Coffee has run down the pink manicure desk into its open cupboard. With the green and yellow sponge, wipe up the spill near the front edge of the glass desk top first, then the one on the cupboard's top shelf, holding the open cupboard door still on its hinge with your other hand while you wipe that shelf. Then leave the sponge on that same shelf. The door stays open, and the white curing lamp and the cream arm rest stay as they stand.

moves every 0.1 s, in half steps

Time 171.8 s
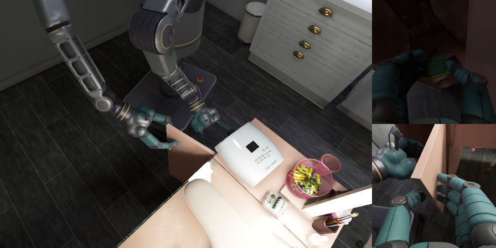C558 R494723365580556480465517408015t500477731i537520734m500520734r463520734e390580434 L559740362555548432416538461062t500549733i537458735m500458735r463453735e480596391

Ri500496499
Rm500496499 L502496501
L507498495
L514498486
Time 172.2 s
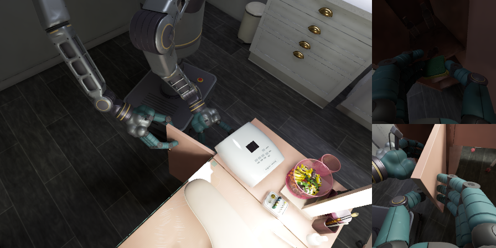C558 R494723365580556480465517408015t500477731i537520734m500520734r463520734e390580435 L559740361555548432416538461062t500549733i537458735m500458735r463453735e480596391

L524502473
L534504463
L538506461
L537504460e523506493
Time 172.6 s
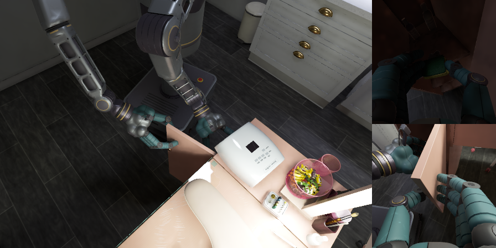C558 R494723365580556480465517408015t500477731i537520734m500520734r463520734e390580435 L566742354555548431417538460062t500549733i537458735m500458735r463453735e485597389

L530508468
L524512473
L523512477
L524508476
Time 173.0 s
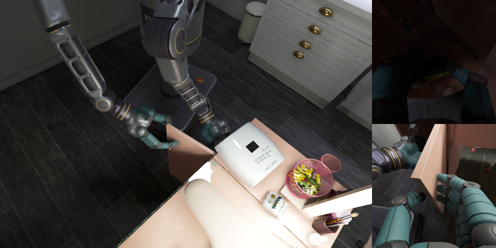C558 R494723365580556480465517408015t500477731i537520734m500520734r463520734e390581435 L572745347555548432417539460062t500549733i537458735m500458735r463453735e490599388

L530502472
L534500470
L529500470
L515500471
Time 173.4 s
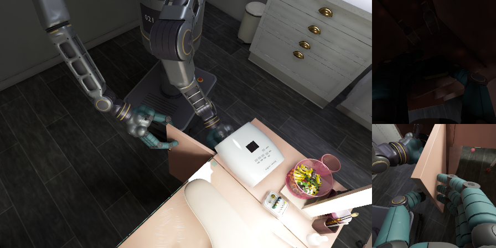C558 R494723365580556480465517408015t500477731i537520734m500520734r463520734e390581435 L578746341554548431416538460061t500548732i537458735m500458735r463453735e495599386

L498498486
L482498504
L468498521e474504510
L466500534
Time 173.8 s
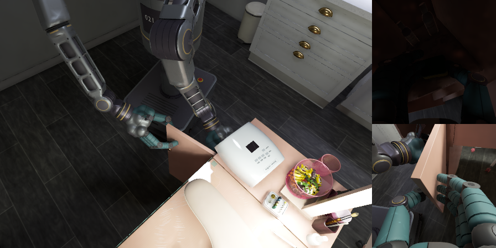C558 R494723365580556480465517408014t500477731i537520734m500520734r463520734e390581435 L576746340555548432416538460061t500548732i537458735m500458735r463452735e494598386

L472500539
L485500534
L504500514
L521500493
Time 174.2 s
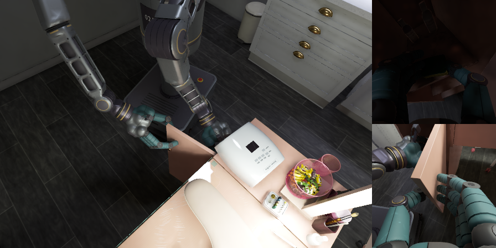C558 R494723365580556480465517408015t500477731i537520734m500520734r463520734e390581435 L572746345554548431416538460061t500548732i537458735m500458735r463452735e491599388

L533500478
L539498467
L538498461
L537498460e522502495
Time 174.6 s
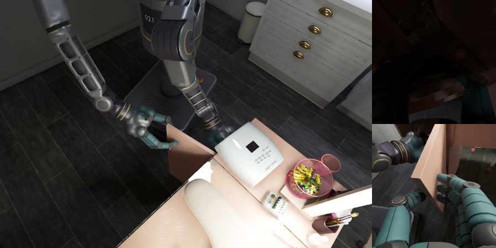C558 R494723365580556480465517408015t500477731i537520734m500520734r463520734e390581435 L579746339554548431416538460061t500548732i537458735m500458735r463452735e497599386

L535498462
L532496466
L525496474
L518496484
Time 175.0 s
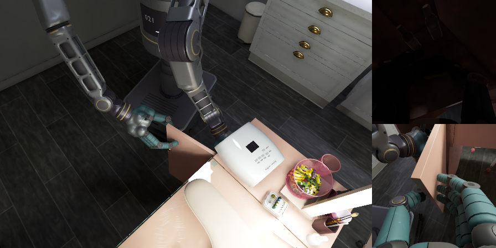C558 R494723365580556480465517408015t500477731i537520734m500520734r463520734e390581435 L586746331554548431416538460061t500548732i537458735m500458735r463452735e501599385

L506496492
hold
hold
L499498502
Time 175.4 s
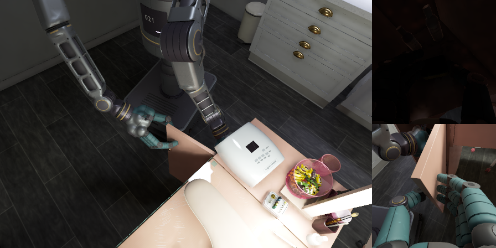C558 R494723365580556480465517408015t500477731i537520734m500520734r463520734e390581435 L587746330554549432416538460062t500548732i537458735m500458735r463452735e502599384

Ri500495498m500495498r500496499
Lt500502500i500495500m500495500r500501500
Lt500510500i500487500m500487500r500492500
L499496502497500500500t500515500i500482500m500482500r500487500
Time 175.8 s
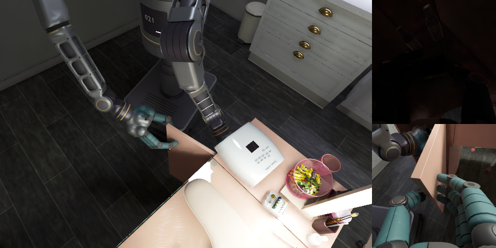C558 R494723365580556480465517408014t500477731i537519734m500520734r463520734e390581435 L587746330555548432416538460068t500550732i537453735m500453735r463449735e502599384

Lt500516500i500486500m500486500r500489499
L498498503497498500500t500514500r500492499
Rt500505498i500497499m500497499r500497499 L496498502497498500500t500513500r500497500
Rt500502500i500499500m500499500r500499500 L496498502497498500500t500512500r500500499
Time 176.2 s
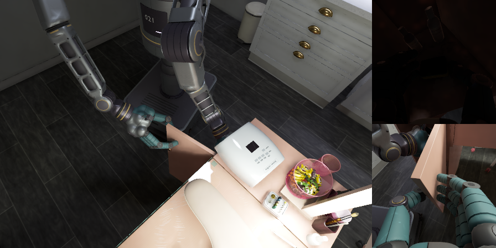C558 R494723365580556480465517408014t500477731i537519734m500520734r463520734e390580435 L587745330555547431417536458093t500561732i537440735m500440735r463437735e503599384

Rt500499500i500501500m500501500r500501500 L498498503499498502500t500511500r500501500
Rt500499500i500501500m500501500 L498498503499498502500
Rt500498500i500502500m500502500r500502500 L496496505497498500500t500508500
Rt500498500i500503500m500503500r500503500 L494496508497500500500
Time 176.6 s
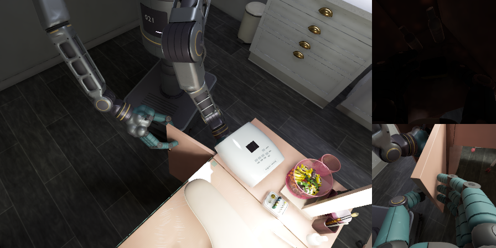C558 R494723365580556480465517408018t500475732i537521734m500521734r463521734e390580435 L587745330555546431417534456100t500567731i537439735m500439735r463438735e503599384

Rt500494500i500507500m500506500r500506500 L491494511497500500500t500504500
Rt500489500i500512500m500512500r500511500 L487492520t500501501
Rt500484500i500516500m500516500r500516500 L479490529t500498501
Rt500485500i500515500m500515500r500515500 L470490538t500495500
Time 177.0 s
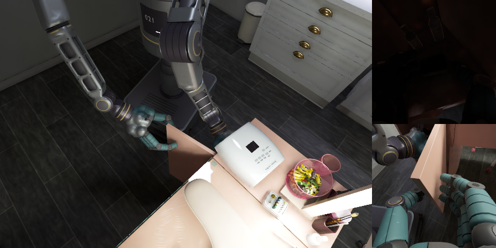C558 R494723365580556480465517408040t500465732i537533734m500533734r463532734e390580434 L585744334555546430417533456102t500570732i537439735m500439735r463438735e501599385

R498496503 L462490544t500494500e464502510
R492494507m500505500e505496497 L455492551500500497500
R482494514r500502500e493496502 L447492557501502496500
R468490521t500499500e481490508 L444492561502502494500
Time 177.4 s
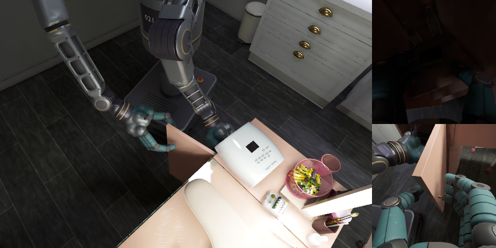C558 R492722366580556480465517408059t500455732i537542734m500542734r463542734e389579435 L575743344555546430417534457097t500565732i537439735m500439735r463438735e493599387

R456490529e469490514 L442490561502502494500
R450488531 L442488561501502496500
R449488536 L441490565502502497500
R445482531 L441482565
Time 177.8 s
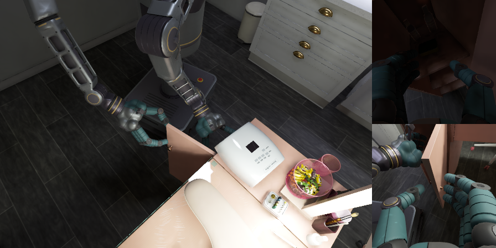C558 R482721373580556480465517408060t500455732i537542734m500543734r463543734e380576439 L563741357555546430417538459097t500565732i537439735m500439735r463438735e483598390

R442476528 L442474566501500498500
R439468523 L441464568503500500500
R435464517 L443456569504500501500
R435460515 L447456567503500502500e454466512
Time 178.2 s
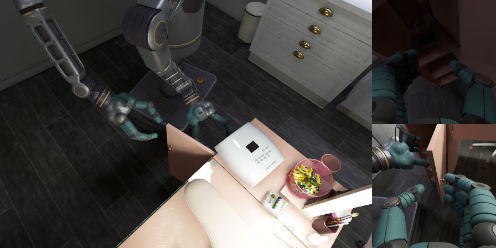C558 R469715377580556479464517408060t500455732i537542734m500543734r463543734e371569443 L551735371554548431416539461097t500565732i537439735m500439735r463438735e474592392

R435460517 L453460560502500501500
R439464516 L464470545502500501500
R447468512 L478480528
R463476509 L490490513
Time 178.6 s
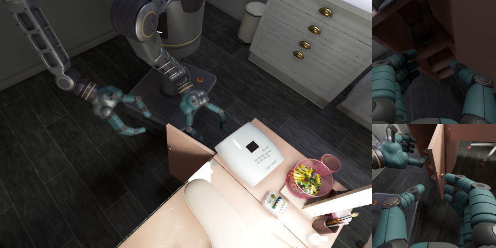C558 R456708380580556479465517408060t500455732i537542734m500543734r463543734e365561447 L543729381553550432416538462097t500565732i537439735m500439735r463438735e468587394

R477484507
R490492503
hold
R502496501
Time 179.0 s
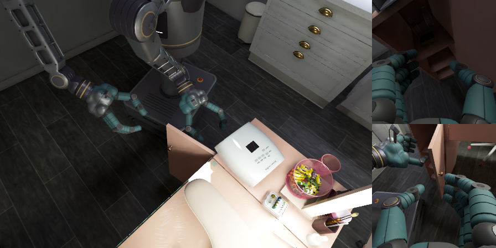C558 R453706381580556480465517408060t500455732i537542734m500543734r463543734e364559448 L543728381554550432416538462097t500565732i537439735m500439735r463438735e467588395

hold
hold
hold
hold
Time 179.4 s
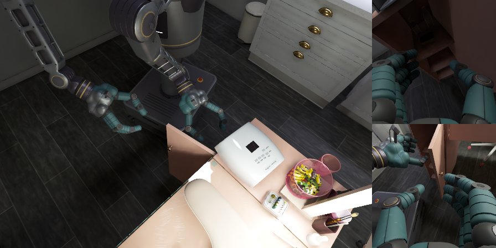C558 R453706381580556480465517408060t500455732i537542734m500543734r463543734e364559448 L543728381554550432416538462097t500565732i537439735m500439735r463438735e467588395

R503496500 L502498501
hold
hold
R500498503
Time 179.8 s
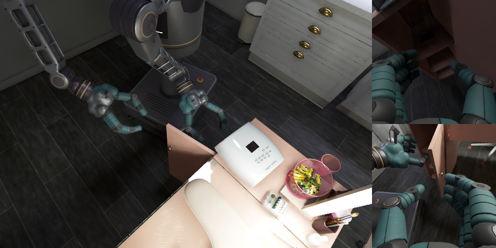C558 R454706381580556480465517408060t500455732i537542734m500543734r463543734e364559448 L543729381554550432416538461097t500565732i537439735m500439735r463438735e467588395

L500496503
hold
hold
hold
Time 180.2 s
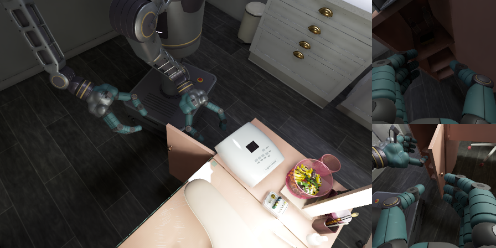C558 R453706381580556480465517408060t500455732i537542734m500543734r463543734e364559448 L543728381554550432416538461097t500565732i537439735m500439735r463438735e467588395

hold
hold
hold
hold
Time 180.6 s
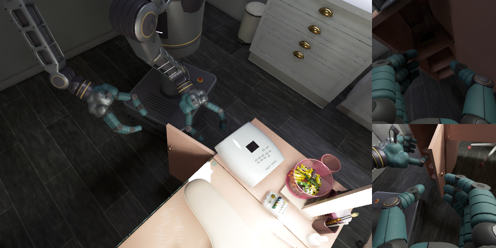C558 R453706381580556480465517408060t500455732i537542734m500543734r463543734e364559448 L543728381554550432416538461097t500565732i537439735m500439735r463438735e467588395

hold
hold
hold
hold
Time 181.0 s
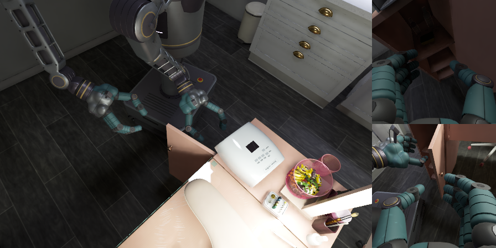C558 R453706381580556480465517408060t500455732i537542734m500543734r463543734e364559448 L543728381554550432416538461097t500565732i537439735m500439735r463438735e467588395

done
